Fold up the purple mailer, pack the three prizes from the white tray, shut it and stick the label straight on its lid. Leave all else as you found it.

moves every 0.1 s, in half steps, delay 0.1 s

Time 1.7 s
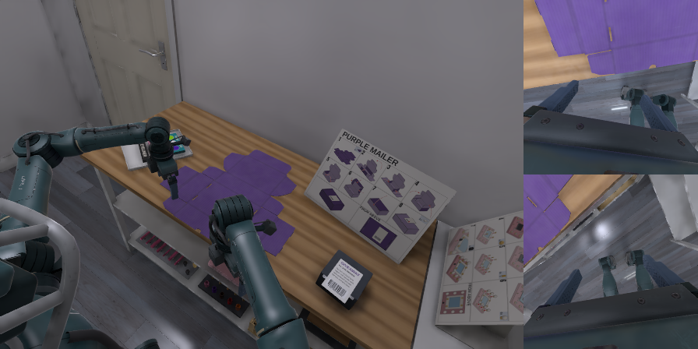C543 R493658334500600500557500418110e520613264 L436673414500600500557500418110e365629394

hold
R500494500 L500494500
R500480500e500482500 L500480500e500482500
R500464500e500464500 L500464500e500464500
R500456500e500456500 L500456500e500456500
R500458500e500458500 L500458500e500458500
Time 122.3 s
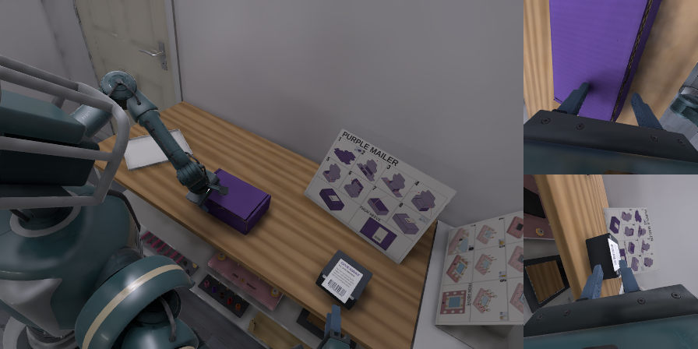C543 R563686327526515595511401513030e513623236 L473692419524590538453544424076e408602434

L499512498
L500508500
hold
hold
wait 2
R502502503
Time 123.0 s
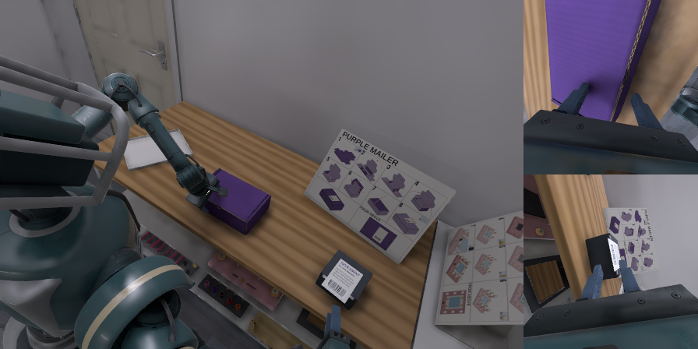C543 R563686327526515595511401513030e513623236 L473693419524589538453545424076e408603434

hold
hold
hold
R510500535 L497486495
R518500568 L495464493
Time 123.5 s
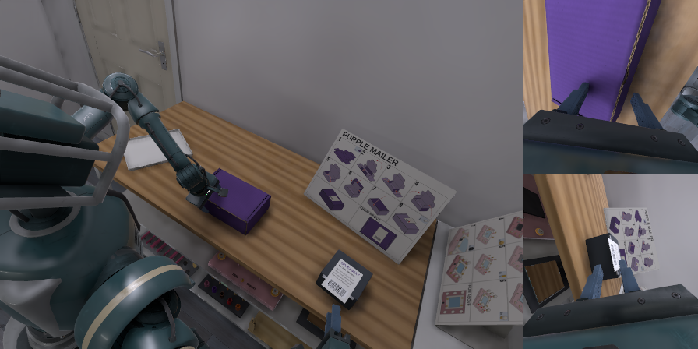C543 R564687328526515595511401513030e513623237 L473693418524589538453545424076e408603434

R519500569 L497448495
R514500549 L495450493e483464493
R506500525 L497468495e493476493
hold
L500500500
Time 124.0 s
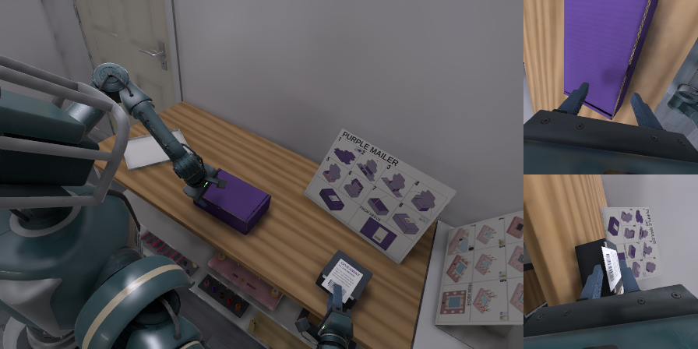C543 R567687341526515595511401513030e520627243 L472682417523590537452544424076e405596433

R500500497500500500496 L500502500500500500496
hold
R500500500500500500496 L500500500500500500496
L500500500500500500496
R500500500500500500496 L500500500500500500496
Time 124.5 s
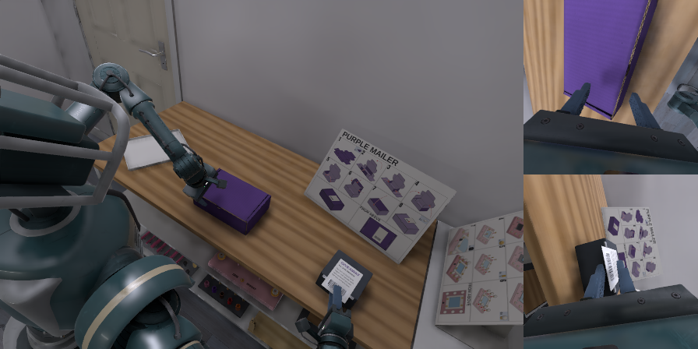C543 R567687341526515595511401513022e520627243 L472682417523590537452544424068e405596433

L500500500500500500496
R500500500500500500496 L500500500500500500496
L500500500500500500496
R500502500500500500496 L500500500500500500496
L500500500500500500496
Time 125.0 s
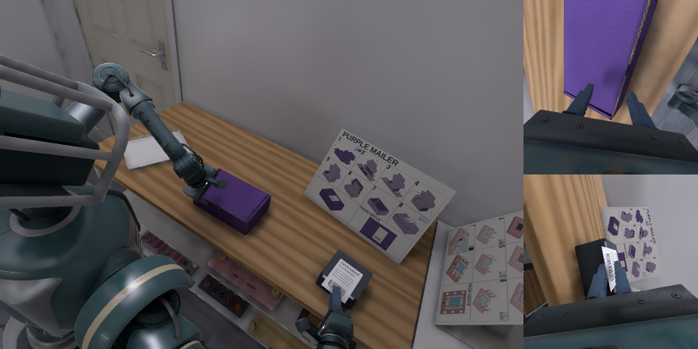C543 R567686341526515595511401513011e520627243 L472682417523590537452544424058e405596433

R500500500500500500497 L500500500500500500496
L500500500500500500496
R500500500500500500497 L500500500500500500496
L500500500500500500496
L500500500500500500496
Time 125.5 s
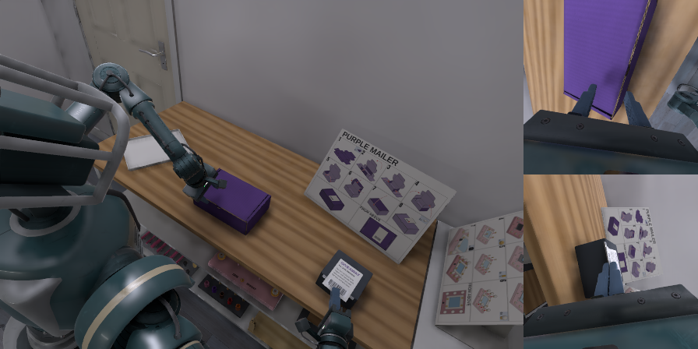C543 R567686341526515595511401513000e520627243 L472682417523590537452544424048e405596433

L500500500500500500496
L500500500500500500496
L501500502500500500496
L501500502500500500496
L500500500500500500496
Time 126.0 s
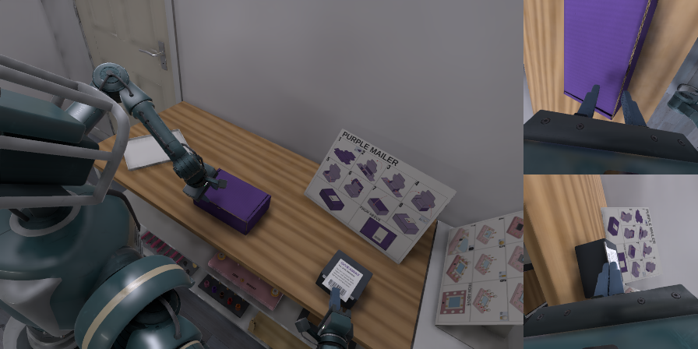C543 R567686341526515595511401512000e520627243 L472682417523590537452544424038e405596433

L500500500500500500496
L500500500500500500496
L500500500500500500496
L500500500500500500496
L500500500500500500496
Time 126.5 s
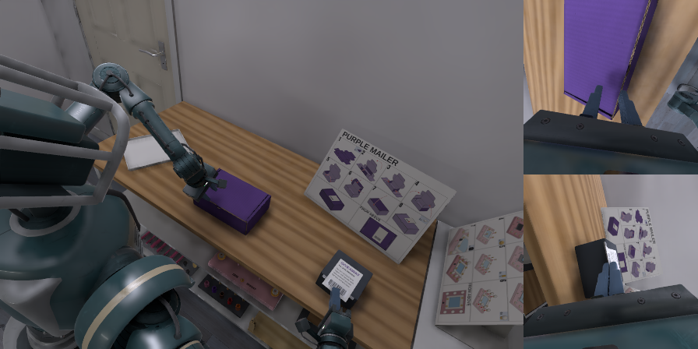C543 R567686341526515595511401512000e520627243 L472682417523590537452544424028e405596433

L500500500500500500496
L500500500500500500496
L500500500500500500496
L500500500500500500496
L500500500500500500496
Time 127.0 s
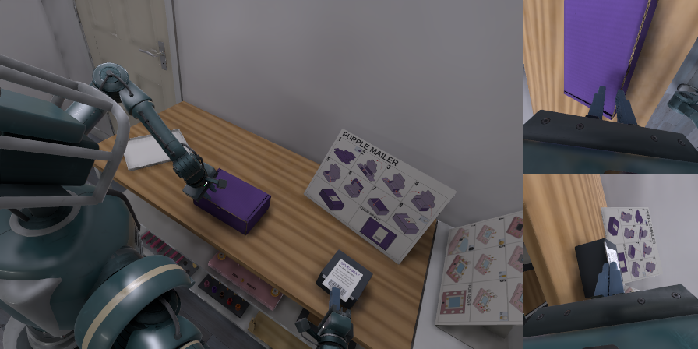C543 R567686341526515595511401512000e520627243 L472682417523590537452544424018e405596433

L500500500500500500496
L500500500500500500496
L500500500500500500496
L500500500500500500497
L500500500500500500497
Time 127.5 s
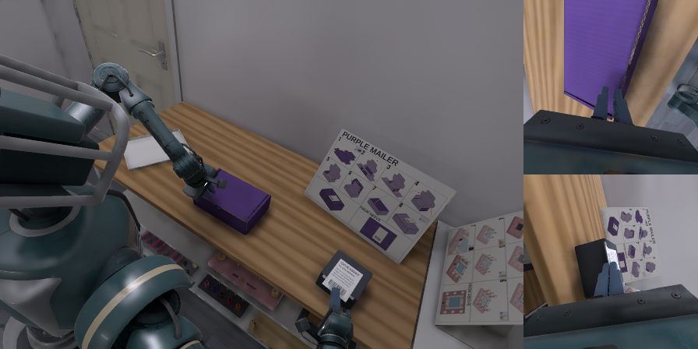C543 R567686341526515595511401512000e520627243 L472682417523590537452544424008e405596433

hold
L500500500500500500497
hold
R500498500 L502500503498500501500
R500480500 L507494524490500507500
